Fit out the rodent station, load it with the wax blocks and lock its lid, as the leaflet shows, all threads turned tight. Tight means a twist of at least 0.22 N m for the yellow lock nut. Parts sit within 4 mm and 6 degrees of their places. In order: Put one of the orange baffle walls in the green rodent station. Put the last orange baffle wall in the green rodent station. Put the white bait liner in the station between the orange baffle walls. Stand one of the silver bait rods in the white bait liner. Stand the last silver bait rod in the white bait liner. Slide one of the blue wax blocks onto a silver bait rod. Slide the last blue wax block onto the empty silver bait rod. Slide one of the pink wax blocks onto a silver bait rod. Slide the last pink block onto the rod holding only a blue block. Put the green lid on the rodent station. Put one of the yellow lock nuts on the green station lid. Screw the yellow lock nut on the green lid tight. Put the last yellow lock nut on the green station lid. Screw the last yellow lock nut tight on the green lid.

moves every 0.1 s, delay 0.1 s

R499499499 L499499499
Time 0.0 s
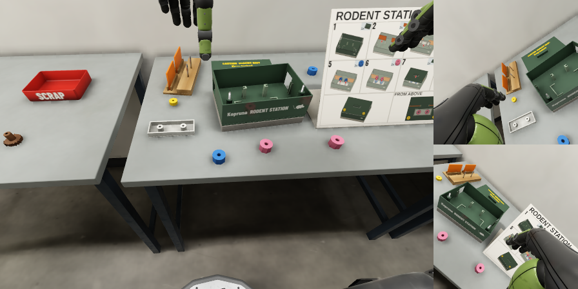C549 R578534323500600499480501598096t515488623i521606624m504606625r487607622l472604602e631531262 L496527333501600499519499402096t515512623i521394624m504394625r487393622l472396602e429496284

hold
Li501500500r500511501l500502501
Li502500500m501500500r500542494l502524507
Li502500500m502500500r502563467l506554496
Lr503551448l507561468
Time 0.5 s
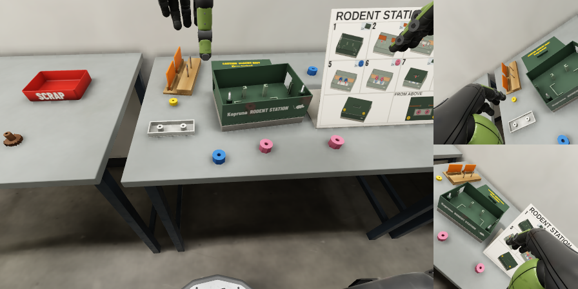C549 R578534323500600499480501598096t515488623i521606624m504606625r487607622l472604602e631531262 L496527333500600499519499402096t515512623i522395624m505394625r487423620l473411608e429496284

Lr502523457l505538455
Ll501510466
Ll500499484
Lt500499500i501501500m500501500r500499495
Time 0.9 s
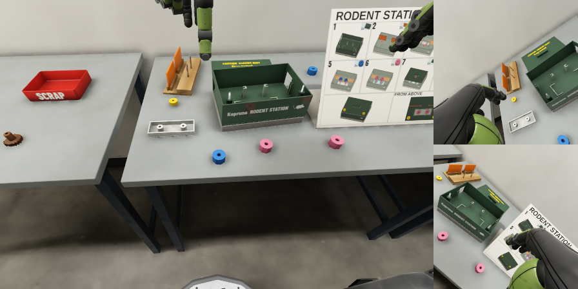C549 R578534323500600499480501598096t515488623i521606624m504606625r487607622l472604602e631531262 L496527333500600499519499402096t515512623i523394624m506394625r490461571l478461565e429496284

L499496500t500488501i501515501m500512500l501500496
L499491499i500515501
L499486499t500486501i500513500m500512500
L499484499t500488500i500512500m500512500
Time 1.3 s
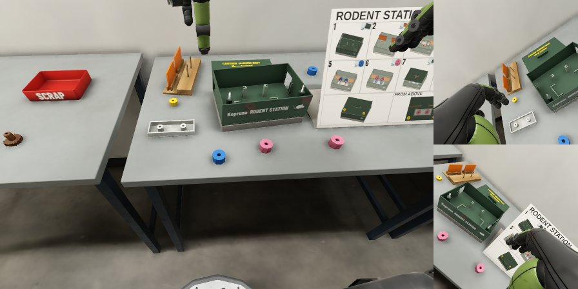C549 R578534323500600499480501598096t515488623i521606624m504606625r487607622l472604602e631531262 L496525333500600499519499402080t515501624i524409625m506405625r490460566l479461560e430496284

L499488499t500487500i500512500m500512500
L499494499t500488500i500512500m500512500
Lt500489500i500512500m500512500
Lt500490500i500511500m500512500
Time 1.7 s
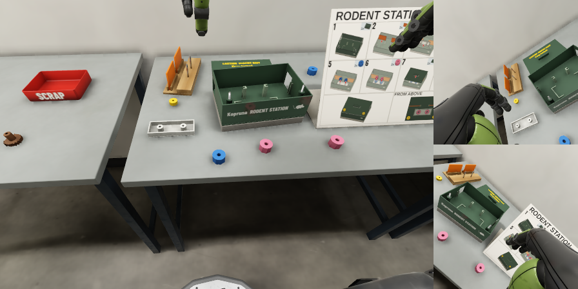C549 R578534323500600499480501598096t515488623i521606624m504606625r487607622l472604602e631531263 L496521333500600499519499402050t515486624i524423625m506419625r490460566l479461559e431494283

Lt500491500i500505500m500511500
Lt500497500i500503500m500505500
Lt500497500m501503500
L498499500t500499500
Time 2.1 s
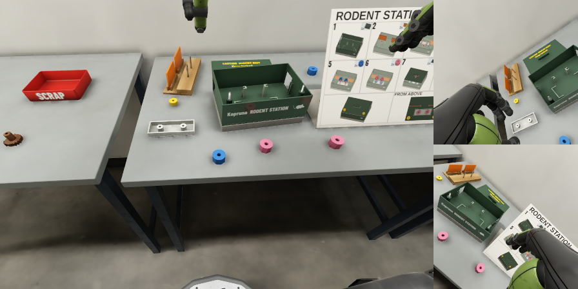C549 R578534323500600499480501598096t515488623i521606624m504606625r487607622l472604602e631531262 L496521333500600499519499402032t515478625i524431625m506431625r490460566l479461559e431494283

Lt501490498i499506499m500506498r500500498l500500499
L498499499t500499500i500501500m500501500r501500500l500500501
Lt500499500i500499500m500499500r500500501l500500501
Lr500500501
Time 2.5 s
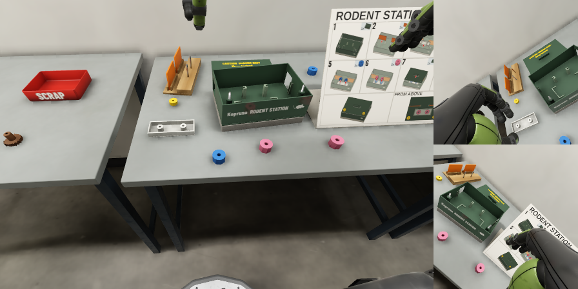C549 R578534323500600499480501598096t515488623i521606624m504606625r487607622l472604602e631531262 L495521333500600499519499402024t516473624i523434625m506434625r490460566l479461559e431494283

R499498500 Lt500501500
R499495500e500498500 L499496500e501496499
R499491500e500493500 L499490500e501490500
R499485499e500487500 L499484499e501485500
R499479499e500482500 L499480499e501481500
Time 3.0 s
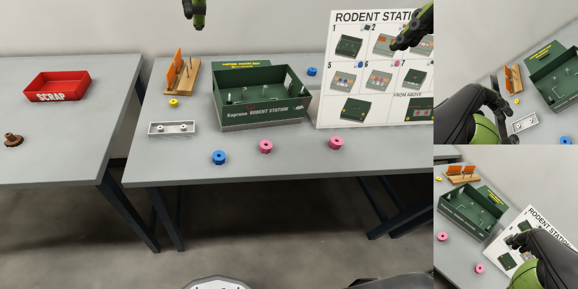C549 R578533323500600499480501598096t515488623i521606624m504606625r487607622l472604602e631531262 L495520333500600499519499402028t515474624i524432625m507432625r490460566l479461560e431494283

R499475499e500477500 L499476499e502478499
R498472499e499474499 L499472500e503477499
R498475499e500477500 L499475499e502479500
R499478500e500480500 L499479499e501479500
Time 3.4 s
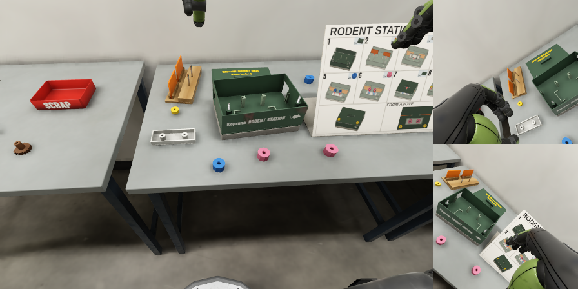C549 R578532323500600499480501598096t515488623i521606624m504606625r487607622l472604602e630529262 L495519333500600499519499402028t515475624i524432625m507432625r490460566l479461560e431494282

R500479500e500482501 L499480500e501479500
R499480500e501482501 L499480500e501480501
R499479499e500481501 L499479499e501479501
R499477499e500480500 L498478499e501479500
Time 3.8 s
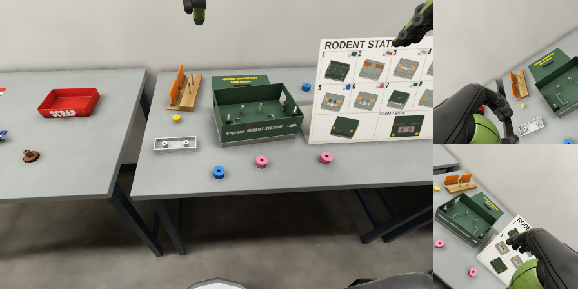C549 R578532323500600499480501598096t515488623i521606624m504606625r487607622l472604602e630529262 L496519333500600499519499402028t515475624i524432625m507432625r490460566l479461560e431494282

R499478499e500481500 L498478499e501479500
R499479499e500482501 L499479498e501480500
R499478499e500481501 L499479498e501480500
R499480499e500482501 L499480499e501480501
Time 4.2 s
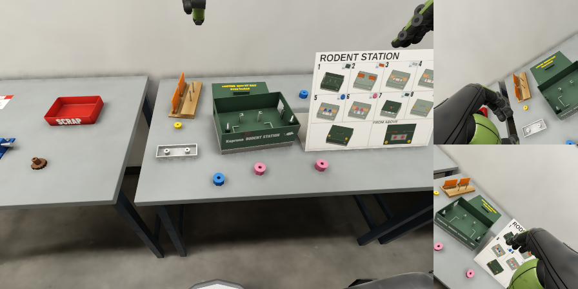C549 R578532323500600499480501598096t515488623i521606624m504606625r487607622l472604602e630529262 L495519333500600499519499402028t515475624i524432625m507432625r490460566l479461560e431494282

R499479499e501481500 L499479499e501479501
R499477499e500480500 L499478499e501478500
R499478499e500480501 L499478499e501479500
R498478498e500481501 L499478498e501479500
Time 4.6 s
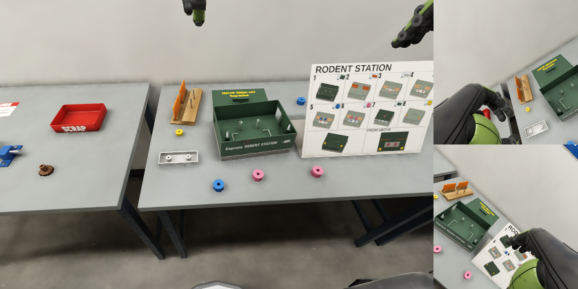C549 R578532323500600499480501598096t515488623i521606624m504606625r487607622l472604602e630529262 L495519333500600499519499402028t515475624i524432625m507432625r490460566l479461560e431494282

R499480498e501483501 L499480498e501480501
R499484498e501487502 L499484498e499481501
R499490499e501492502 L499490499e499487501
R499495499
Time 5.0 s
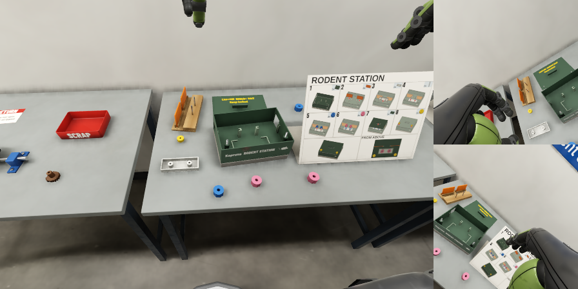C549 R578533323500600499480501598096t515488623i521606624m504606625r487607622l472604602e631530262 L495520333500600499519499402028t515475624i524432625m507432625r490460566l479461560e431494282

hold
hold
hold
hold
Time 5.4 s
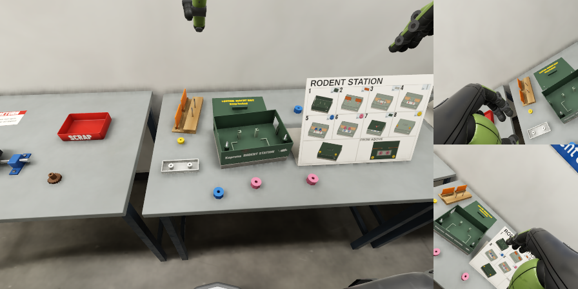C549 R578534323500600499480501598096t515488623i521606624m504606625r487607622l472604602e631531262 L495521333500600499519499402028t515475624i524432625m507432625r490460566l479461560e430494282

B501499499
B506495494
B515488486
B525479477
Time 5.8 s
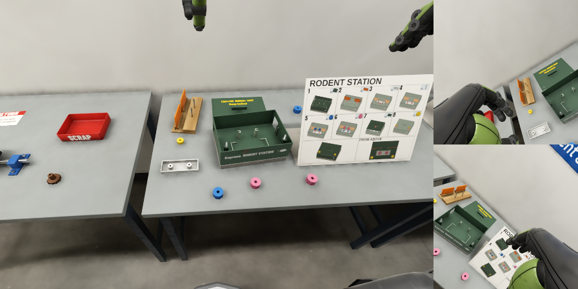C549 R578533323500600499480501598096t515488623i521606624m504606625r487607622l472604602e631531263 L496520333501600499519499402028t515475624i524432625m507432625r490460566l479461560e431494283

B533470468
B540464462
B544460457
B547457454
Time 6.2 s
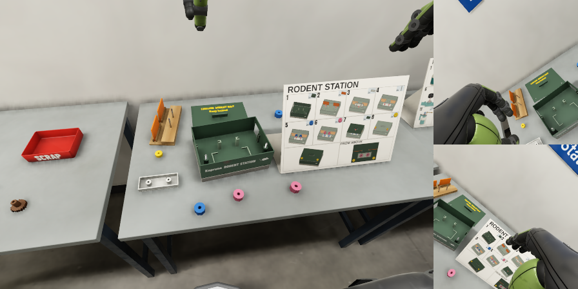C549 R579533323500600499480501598096t515488623i521606624m504606625r487607622l472604602e632531263 L496521333501600499519499402028t515475624i524432625m507432625r490460566l479461560e432494284

B547456454
B545459456
B541463460
B535468465
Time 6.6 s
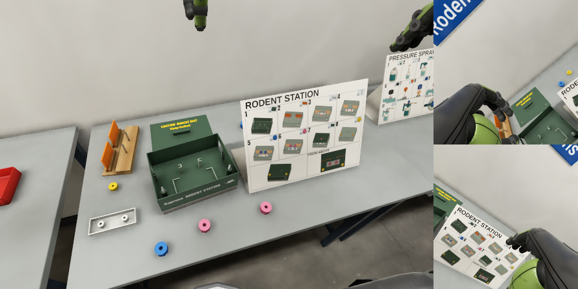C549 R579534323500600499480501598096t515488623i521606624m504606625r487607622l472604602e630531261 L496521333500600499519499402028t515475624i524432625m507432625r490460566l479461560e431494281

B528475472
B519483481
B510492491
hold
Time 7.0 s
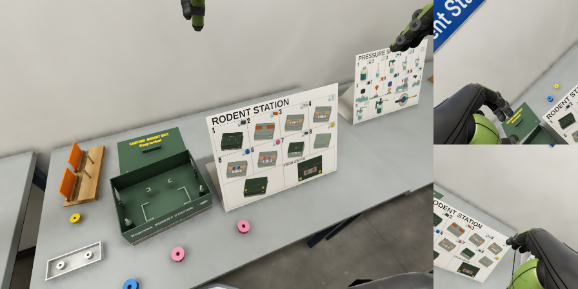C549 R578534322500600499480501598096t515488623i521606624m504606625r487607622l472604602e630531260 L495521332500600499519499402028t515475624i524432625m507432625r490460566l479461560e429494280

hold
hold
hold
L503501503
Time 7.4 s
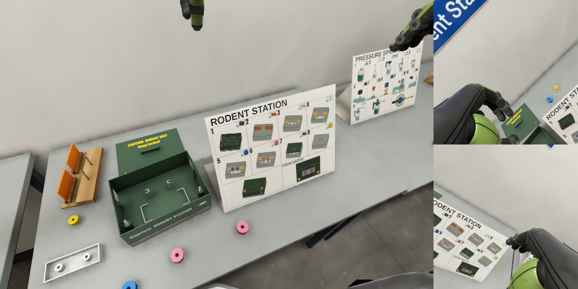C549 R578533322500600500480500598096t515488623i521606624m504606625r487607622l472604602e631530263 L495520332501600500519499402028t515475624i524432625m507432625r490460566l479461560e430494283

hold
hold
hold
hold
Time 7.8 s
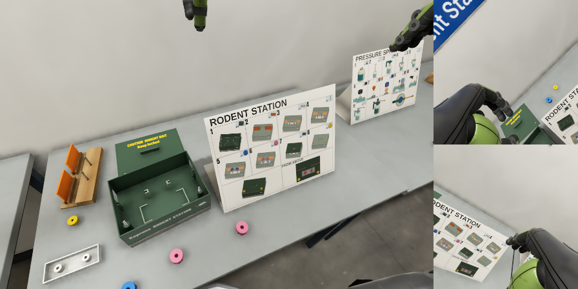C549 R578534323500600499480501598096t515488623i521606624m504606625r487607622l472604602e630531262 L496521333500600499519499402028t515475624i524432625m507432625r490460566l479461560e430494282

L490506499
L482515503500498500500
L471525507500494500500
L462532508500489500500
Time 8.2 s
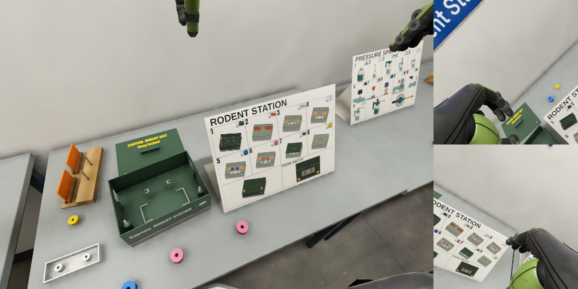C549 R578533323500600499480501598096t515488623i521606624m504606625r487607622l472604602e630531262 L492524333500600499520499402028t515475624i524432625m507432625r490460566l479461560e427496283

R499499499 L456536508500486500500
L456537508500484500500e474515499
L457537509500483500500e477515498
L457536510501482500500e480516499
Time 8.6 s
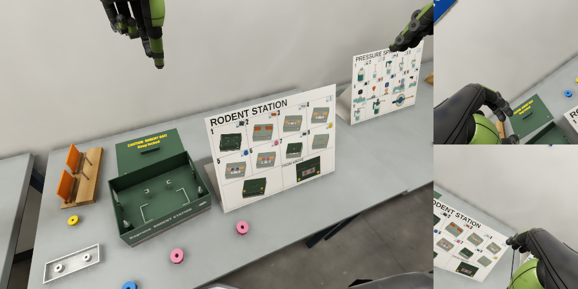C549 R579534323500600499480501598096t515488623i521606624m504606625r487607622l472604602e631531262 L475539337501600499539499408028t515475624i524432625m507432625r490460566l479461560e415503283

L457537510500481500500e481518500
L457536510500481500500e483518501
L456537510500481501500e485518501
L456537511500480501500
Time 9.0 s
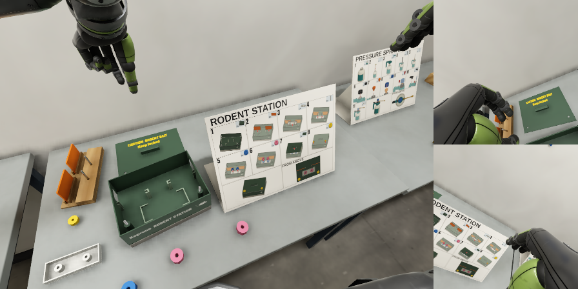C549 R579533323500600499480501598096t515488623i521606624m504606625r487607622l472604602e631531262 L457555342501600499562499422028t515475624i524432625m507432625r490460566l479461560e406510283

L456537510500480500500
L457536510501479500500
L456536510501479501500
L456536510500480501500e494518503
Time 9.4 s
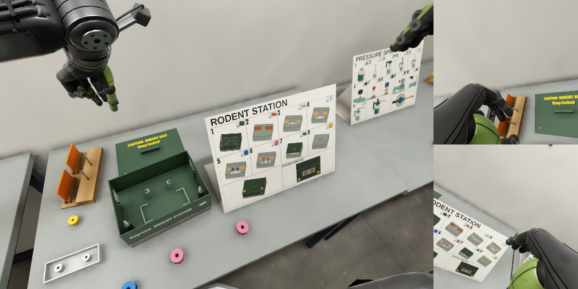C549 R579534323500600499480501598096t515488623i521606624m504606625r487607622l472604602e631531262 L438572347501600500583499444028t515475624i524432625m507432625r490460566l479461560e400519283

L456536510500480500500e495518503
L456536510501480500500e496520504
L456537509501480500500
L456536509501481500500
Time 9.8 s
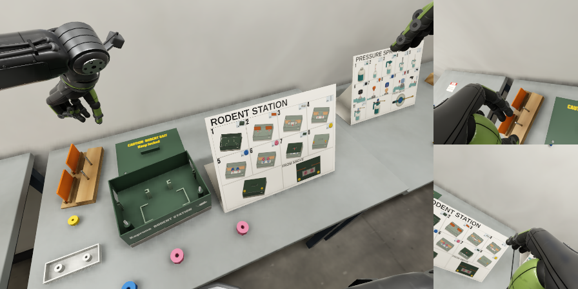C549 R579534323500600499480501598096t515488623i521606624m504606625r487607622l472604602e631531262 L420588352500600500596499471028t515475624i524432625m507432625r490460566l479461560e398527284

L456536509500482501500
L455536508500482501500
L456536508501483500500
L456536507501484500500e509523509
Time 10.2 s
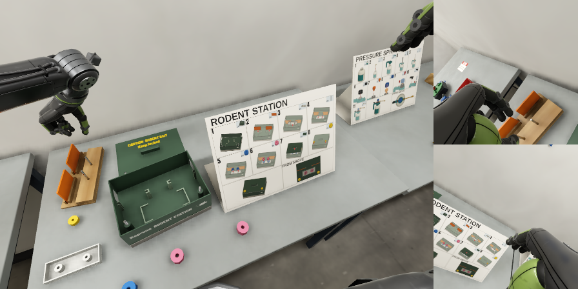C549 R579533323500600499480501598096t515488623i521606624m504606625r487607622l472604602e631531262 L401604356500600499600500499028t515475624i524432625m507432625r490460566l479461560e398538287

L457535506500487500500
L460533506500490500500
L470527504501494500500
L481520502501498501500
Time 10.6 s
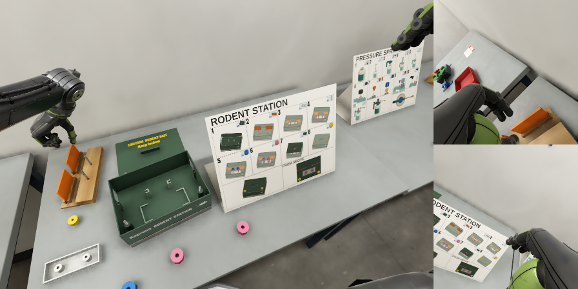C549 R579533323500600499480501598096t515488623i521606624m504606625r487607622l472604602e631531262 L383619359501600499598500519028t515475624i524432625m507432625r490460566l479461560e402549291

L491510500
hold
L500498499
hold
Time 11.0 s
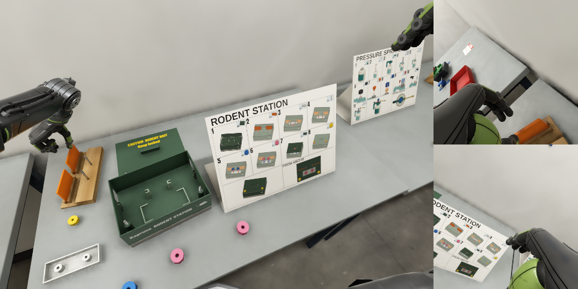C549 R579533322500600499480501598096t515488623i521606624m504606625r487607622l472604602e631531262 L378625360500600500598500521028t515475624i524432625m507432625r490460566l479461560e404553292

L500500499
L502505500
L504511501
L504517501
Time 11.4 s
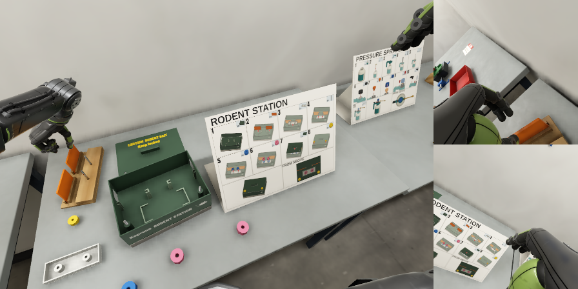C549 R579533323500600499480501598096t515488623i521606624m504606625r487607622l472604602e631531262 L378625361500600500598500521028t515475624i524432625m507432625r490460566l479461560e405554292

L502520500
L500518499
L499513498
L499506498
